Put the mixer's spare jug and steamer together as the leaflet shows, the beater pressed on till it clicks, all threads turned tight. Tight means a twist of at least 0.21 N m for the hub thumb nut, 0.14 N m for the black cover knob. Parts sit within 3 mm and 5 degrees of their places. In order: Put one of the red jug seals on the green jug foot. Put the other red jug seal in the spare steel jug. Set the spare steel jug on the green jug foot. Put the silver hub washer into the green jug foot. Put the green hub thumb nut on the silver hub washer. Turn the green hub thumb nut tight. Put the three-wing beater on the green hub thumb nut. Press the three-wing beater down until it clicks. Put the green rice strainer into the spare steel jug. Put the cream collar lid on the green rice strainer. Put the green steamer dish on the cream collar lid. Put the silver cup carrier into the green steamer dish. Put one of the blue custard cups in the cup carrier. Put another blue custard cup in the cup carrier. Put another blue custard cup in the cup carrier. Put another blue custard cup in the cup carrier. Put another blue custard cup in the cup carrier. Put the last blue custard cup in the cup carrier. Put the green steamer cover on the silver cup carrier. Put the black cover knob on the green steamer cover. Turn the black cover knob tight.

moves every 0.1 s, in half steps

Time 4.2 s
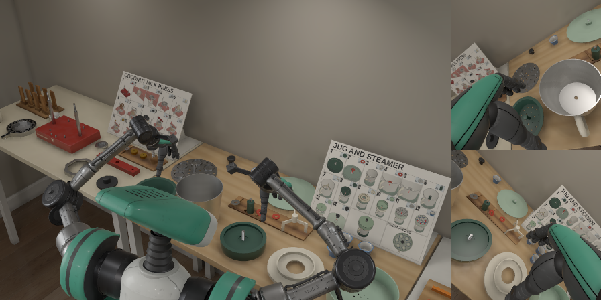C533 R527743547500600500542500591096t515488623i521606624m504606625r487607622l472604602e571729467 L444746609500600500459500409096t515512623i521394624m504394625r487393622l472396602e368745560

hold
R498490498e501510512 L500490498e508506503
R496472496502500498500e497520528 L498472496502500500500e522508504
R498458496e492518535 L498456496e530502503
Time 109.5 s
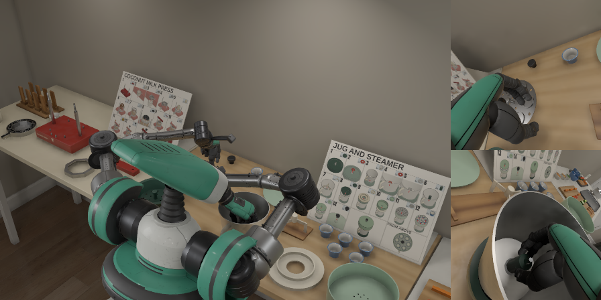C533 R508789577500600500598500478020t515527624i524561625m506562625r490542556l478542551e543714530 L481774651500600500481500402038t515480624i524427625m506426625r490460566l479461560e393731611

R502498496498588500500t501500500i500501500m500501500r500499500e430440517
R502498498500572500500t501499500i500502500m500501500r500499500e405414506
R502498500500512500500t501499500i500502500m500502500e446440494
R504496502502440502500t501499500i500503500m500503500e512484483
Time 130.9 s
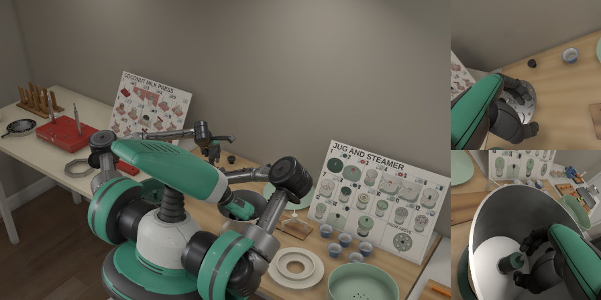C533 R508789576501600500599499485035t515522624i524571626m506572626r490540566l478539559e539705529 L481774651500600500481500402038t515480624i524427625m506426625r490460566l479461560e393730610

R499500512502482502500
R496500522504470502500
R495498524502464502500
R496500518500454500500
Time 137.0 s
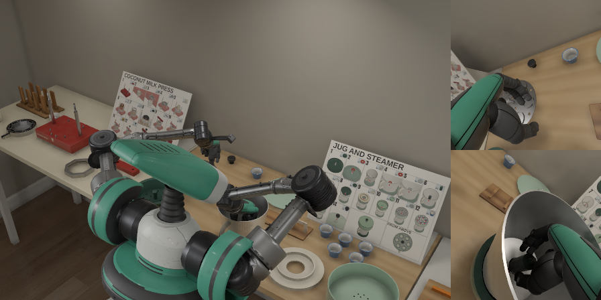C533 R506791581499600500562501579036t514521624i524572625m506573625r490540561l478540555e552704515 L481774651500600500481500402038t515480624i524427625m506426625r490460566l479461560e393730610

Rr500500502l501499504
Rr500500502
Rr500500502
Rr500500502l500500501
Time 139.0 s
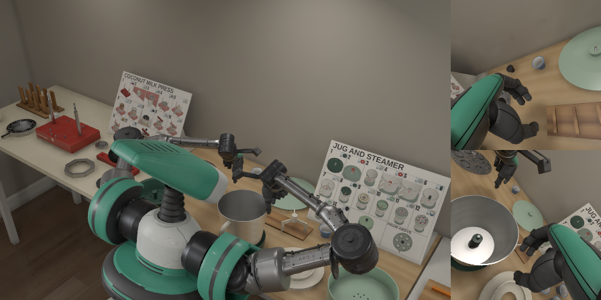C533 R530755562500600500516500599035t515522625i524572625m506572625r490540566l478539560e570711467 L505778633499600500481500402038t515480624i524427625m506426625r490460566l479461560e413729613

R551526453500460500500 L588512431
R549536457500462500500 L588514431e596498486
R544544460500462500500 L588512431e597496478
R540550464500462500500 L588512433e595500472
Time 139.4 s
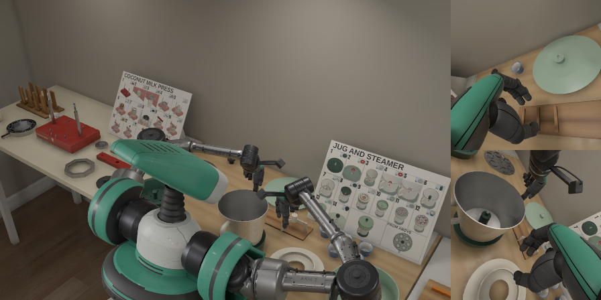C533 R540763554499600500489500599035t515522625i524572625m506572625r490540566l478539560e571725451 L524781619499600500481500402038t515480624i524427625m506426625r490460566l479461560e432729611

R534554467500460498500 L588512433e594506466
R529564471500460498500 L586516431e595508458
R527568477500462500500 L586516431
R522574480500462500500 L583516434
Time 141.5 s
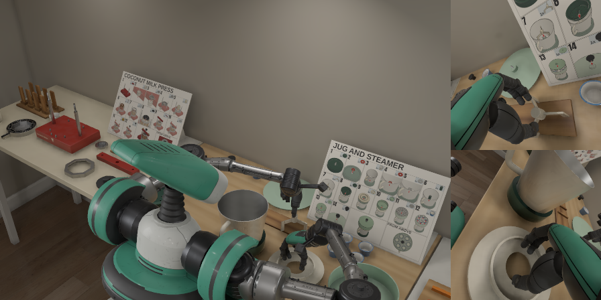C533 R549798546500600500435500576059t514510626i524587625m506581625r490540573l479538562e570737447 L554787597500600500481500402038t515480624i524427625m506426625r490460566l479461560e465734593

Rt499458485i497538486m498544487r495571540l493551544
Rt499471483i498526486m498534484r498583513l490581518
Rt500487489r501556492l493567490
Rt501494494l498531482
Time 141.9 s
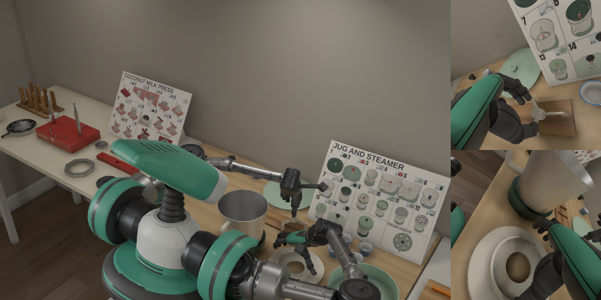C533 R549798546500600500435500576096t514465608i521628608m504628610r486624608l469613596e570737447 L554787597500600500481500402038t515480624i524427625m506426625r490460566l479461560e465734593

Rr501507496l501509491
Rt501503504i500495504m500496504r501498503l501504496 L502504500
Rt500503502i500498502m500499501 L504518502e504526498
Rt500500499r500499501 L504532502e504540498
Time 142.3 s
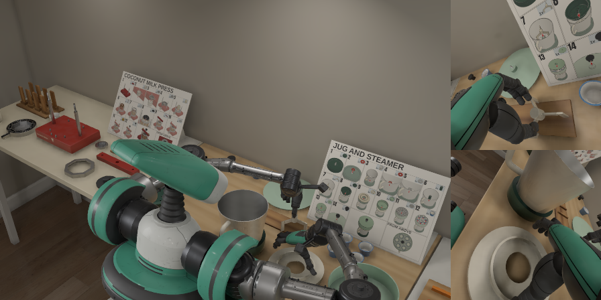C533 R549798546500600500435500576096t515466609i521627610m504628611r488627608l471621588e570737447 L554789598500600500481500402038t515480624i524427625m506426625r490460566l479461560e466736592

Rt500502501i500499500m500499500r500499501 L502536502
R500498500t500508505i500495503m500496502r500499501 L500528502
Rt500502502i500498502m500497503 L500514500500500500500
Rt500503502i500498501m500500501
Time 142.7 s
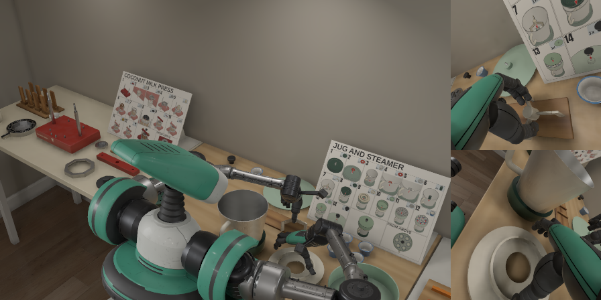C533 R549798546500600500435500576096t515471612i521624612m504625612r488626609l471621588e570737447 L554794598500600500481500402038t515480624i524427625m506427625r490460566l479461560e466740592

Rt500497498i500501500
Rt500501500i500499501m500499500 Lt500495500i500503500m500503500
Rt500506503i500496502m500497501 Lt500494500i500504500m500504500
Rt500511507i500493504m500496502 Lt500494500i500504500m500504500
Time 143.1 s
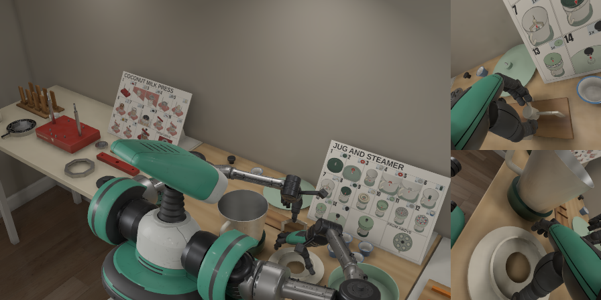C533 R549798546500600500435500576096t515473613i521621613m504624612r488626609l471621588e570737447 L554794598500600500481500402031t515475624i524430625m506429625r490460566l479461560e466740592

Rt500508505i500495502 Lt500495500i500504500m500504500
Rt500492496i500505498m500502500 Lt500496500i500504500m500504500
Rt500490494 Lt500496500i500504500m500504500
Ri500505497 Lt500496500i500504500m500504500
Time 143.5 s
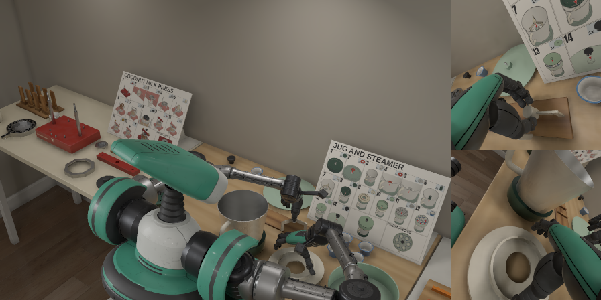C533 R549798546500600500435500576096t515470612i521624612m504625613r488626609l471621588e570737447 L554794598500600500481500402022t515470625i524435625m506433625r490460566l479461560e466740592

Lt500501500i500504501m500504501
Rt500499500 Li500504500m500504500
Li500505500m500505500
Li500506500m500505500
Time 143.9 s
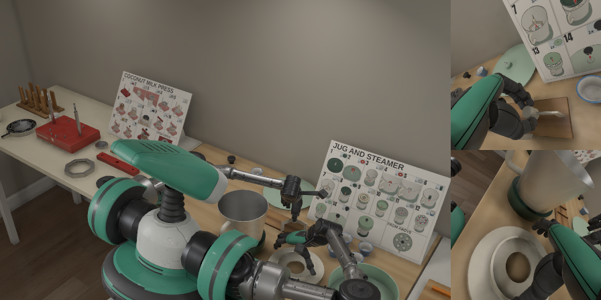C533 R549798546500600500435500576096t515468611i521625611m504625613r488626609l471621588e570737447 L554794598500600500481500402018t515472625i524440626m506438625r490460566l479461560e466740592

Li500503500m500505500
Li500500499m500502500
Lt501490498i499504499m500502499r500500499l500500499
Lt502481494i498508497m500505497r500500497l501500497
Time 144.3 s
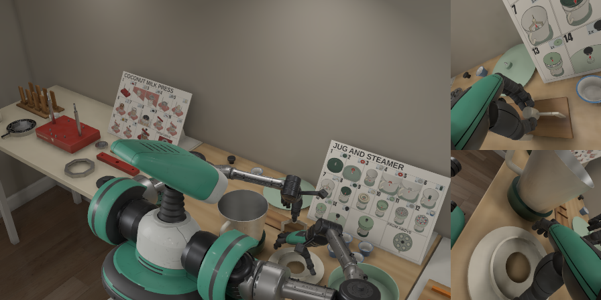C533 R549798546500600500435500576096t515468611i521625611m504625613r488626609l471621588e570737447 L554794598500600500481500402015t515471624i524442626m506440625r490460566l479461559e466740592

Lt502480494i498510497m499507496
Li498511496m499509496r500500497l501499497
Lr500500497
Lm500508497r500500497l500500498
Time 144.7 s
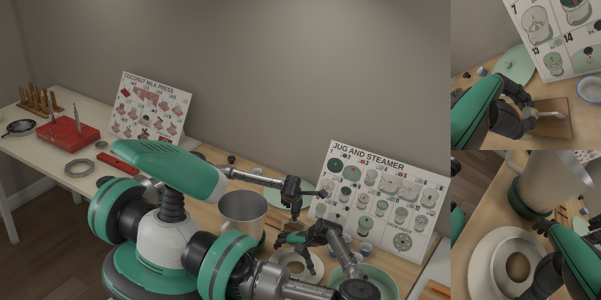C533 R549798546500600500435500576096t515468611i521625611m504625613r488626609l471621588e570737447 L554794598500600500481500402014t515470624i524442626m506440625r490460562l479460556e466740592

Lr500500497l500500498
hold
L500492500t501482494r500499497l500499498
L500470500
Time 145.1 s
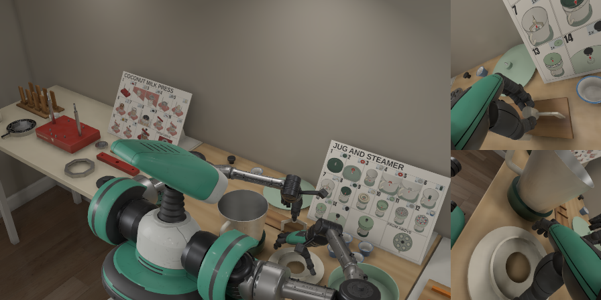C533 R549798546500600500435500576096t515468611i521625611m504625613r488626609l471621588e570737447 L554793598500600500481500402014t515470624i524442626m506440625r490460558l479460553e466740592

L498444500
L496414500r500499499l500499498
L492394497
L486386495e490436501
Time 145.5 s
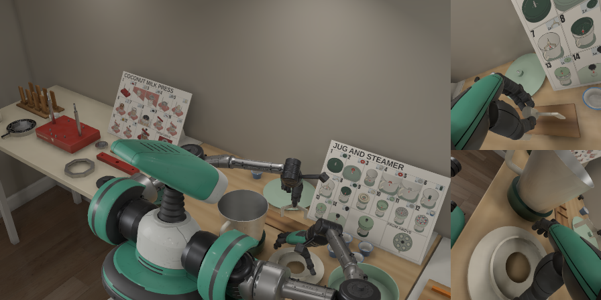C533 R549798546500600500435500576096t515468611i521625611m504625613r488626609l471621588e570737447 L553775597500600500481500402014t514469624i524442626m506440625r490459557l478459551e465734592

L479388494t502482494m500509496r499499499e484422500
L467390490e477426504
L454398483r500499499e469436509
Re500502500 L438416479e454434515
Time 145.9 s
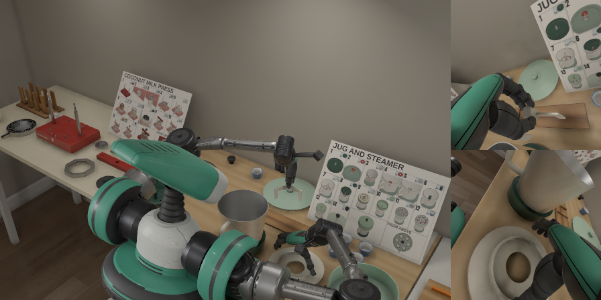C533 R549798546500600500435500576096t515468611i521625611m504625613r488626609l471621588e570737447 L546754595500600500481500402014t514470624i524442626m506440625r490458556l478458551e461719594

L422432474t503479493i498512496m499510496e436420515
L407452468t503476492i498513495m499511495e422418514
Re500494500 L397468465t503475491e416426511
L393490465500500502500i497513495e412440511
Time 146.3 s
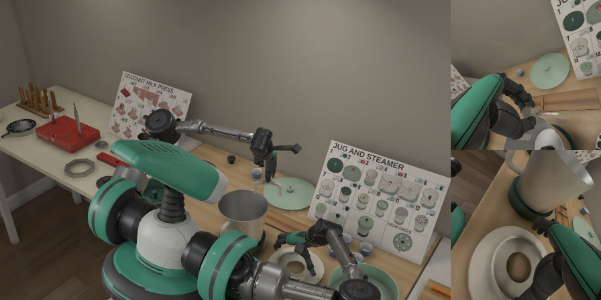C533 R549798546500600500435500576096t515468611i521625611m504625613r488626609l471621588e570737447 L527745588501600500481500402013t515469624i525443625m506440625r490457556l478458551e446703597

L395508465m500512494e418458512
L403530468e434484517
L420546474
L452558483
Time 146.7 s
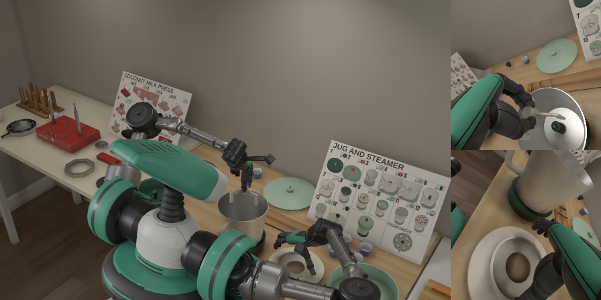C533 R548798546500600500435500576096t515468611i521625611m504625613r488626609l471621588e570736447 L509751581501600500481501402013t515469624i524443626m507440625r490457556l478458551e431698600

L479574492
L496590498m499511495
L500596500t503482494i498509496m499508496e519530512
L500580500i497510496
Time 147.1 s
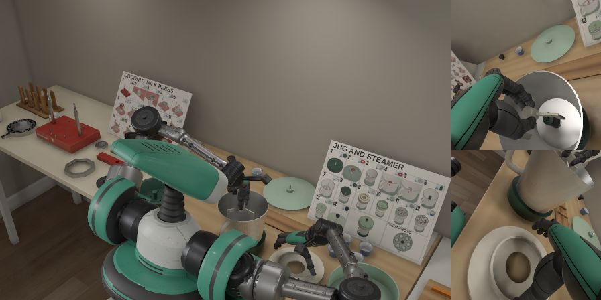C533 R549798546500600500435500576096t515468611i521625611m504625613r488626609l471621588e570736447 L508769581500600500481500402013t515470624i524443625m507440625r490457556l478458551e433705603

L498552500t503479493i497511496m499510496
L498526500t503478492m499510495
Lt503482494i498510496m499508496
hold
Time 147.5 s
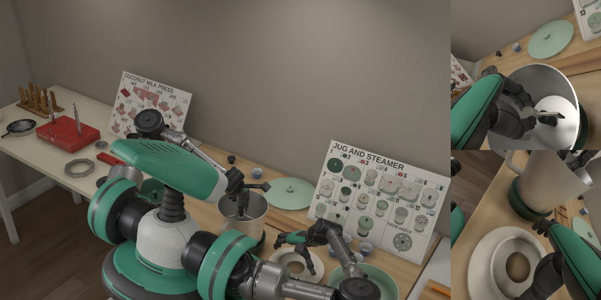C533 R549798546500600500435500576096t515468611i521625611m504625613r488626609l471621588e570736447 L507774581500600500481500402013t515469624i524442626m506440625r490457556l478458551e434707604

hold
L500500498
L500504498500498498500
L500510498502498496500
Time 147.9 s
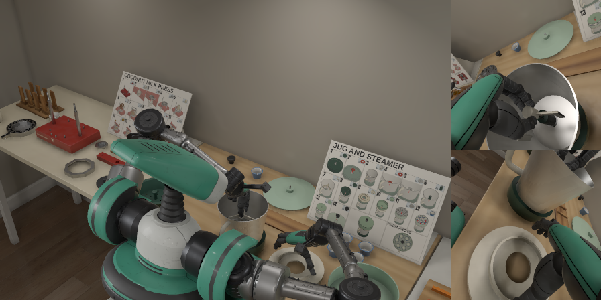C533 R549798546500600500435500576096t515468611i521625611m504625613r488626609l471621588e570736447 L507775581501600500482500402013t516469624i524442625m505440625r490457556l478458551e435707604

L502512498503498494500
L502510498
L502510500500498498500
L500510500
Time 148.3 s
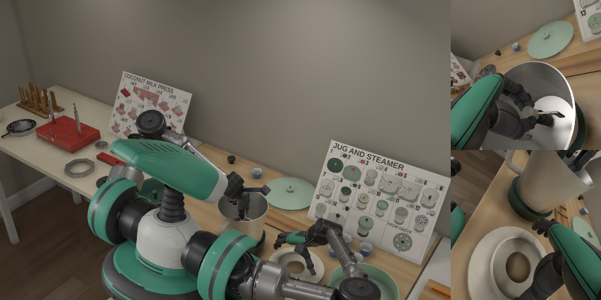C533 R549798546500600500435500576096t515468611i521625611m504625613r488626609l471621588e570736447 L508777581503600501483501402013t516469624i524442625m505440625r490457556l478458551e436708604

L500512500
L498512500t501482495
L498512500
L500510500
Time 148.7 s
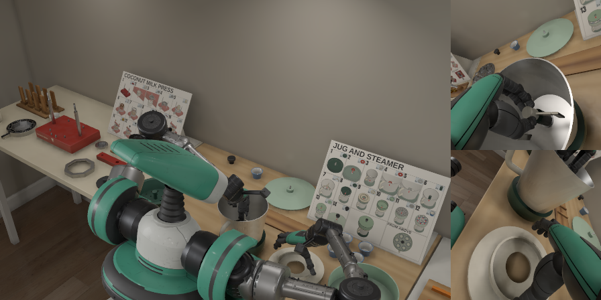C533 R549798546500600500435500576096t515468611i521625611m504625613r488626609l471621588e570736447 L508780581503600501483501401014t515470624i524442625m505440625r490457556l478458551e436709604

L500510500
L500510500t502480493i498511496m500508497
L500498500t503477491i498512495m500509496
Lt503476491i497513495m500510496
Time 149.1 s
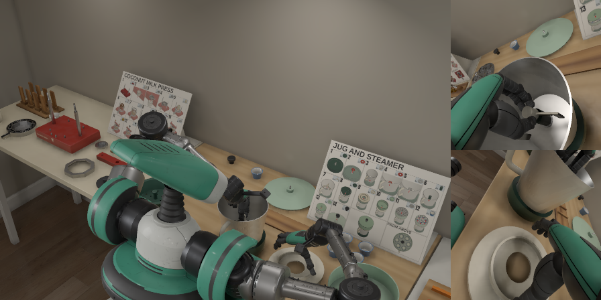C533 R549798546500600500435500576096t515468611i521625611m504625613r488626609l471621588e570736447 L508780580503600501483501402013t515469624i524443625m506440625r490457556l478458551e437710604

L500498500
hold
Lm500511495
hold
Lt502479493i498513496m500510496
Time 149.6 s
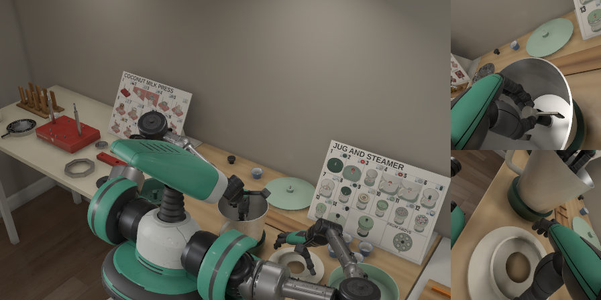C533 R549798546500600500435500576096t515468611i521625611m504625613r488626609l471621588e570736447 L508780581503600501483501401013t515469624i523442625m506440625r490457556l478458551e436710604

L498504500t502477492i498514495m500511495
L498510500500502500500t503475491
L498514500i497514494
L498516500500502500500
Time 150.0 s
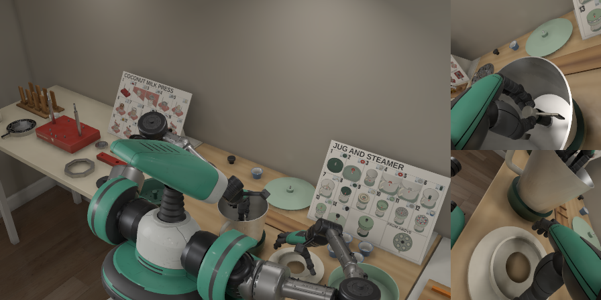C533 R549798546500600500435500576096t515468611i521625611m504625613r488626609l471621588e570736447 L508781581503600501482502402013t515469624i524443626m507440625r490457556l478458551e436710604

L500518500
L500520500
L498522500
L498520500
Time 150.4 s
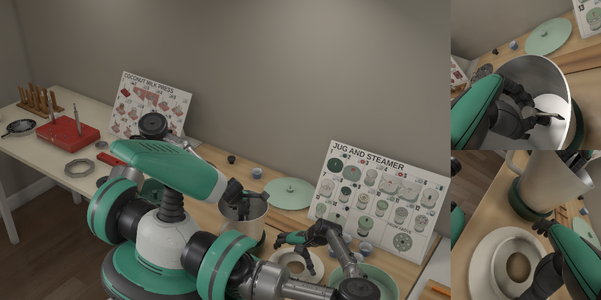C533 R548798546500600500435500576096t515468611i521625611m504625613r488626609l471621588e570736447 L508783581504600502482502402013t514469624i524443625m507440625r490457556l478458551e437711605

hold
hold
L500504500
L500496500
hold
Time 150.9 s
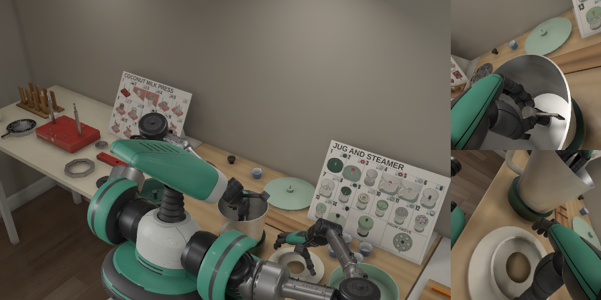C533 R549798546500600500435500576096t515468611i521625611m504625613r488626609l471621588e570736447 L508782581503600501482502402013t514469624i524443625m507440625r490457556l478458551e437711605

hold
Lt504482494i497510496m499508496
L500498498
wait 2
L498498500t503487496i499508497m500507497
Lt501496499i500503499m500502499
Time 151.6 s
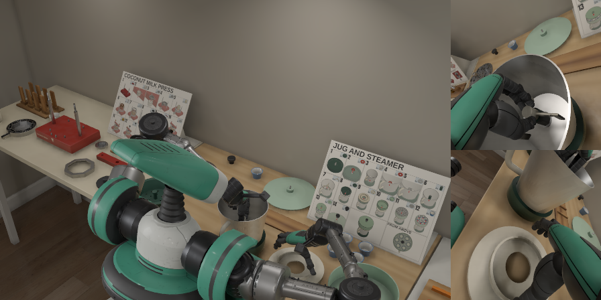C533 R549798546500600500435500576096t515468611i521625611m504625613r488626609l471621588e570736447 L508782581503600501481502402014t515470624i524442626m506440625r490457556l478458551e437711605

Lt500501500i500499500m500499500
Lt500501500m500499500
Lt500501500i499498500m500498500
Lt500502500i499498500m500498500
Lt500505500i500493500m500494500r500501501l500501501
Lt500506500i500489499m500494500r500503503
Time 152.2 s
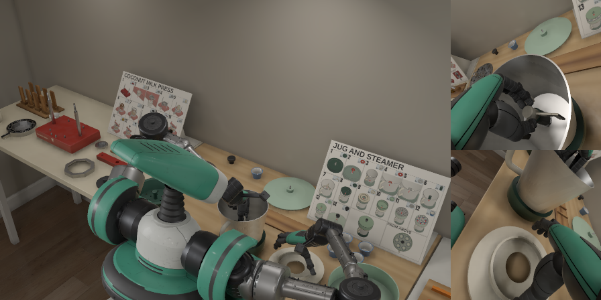C533 R549798546500600500435500576096t515468611i521625611m504625613r488626609l471621588e570736447 L508782581503600501482502402025t514475624i524435626m506434625r490458557l478459551e437711605

Lt501503500i500492499r500502506l500501504
Li500497500m500498500
Lr500500503l501501506
Lr500500502
